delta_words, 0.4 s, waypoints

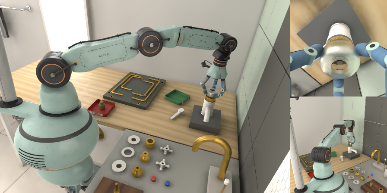R 359 517 874, -2 100 0, 100 2 6, 52, tips 0 -33 146, 31 18 146, -29 17 146. Base. Camera 696, 2 54 84, 100 -4 0

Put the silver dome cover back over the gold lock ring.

R right 1 down 22 close 15t500515495i481489493m520488492 B500500500
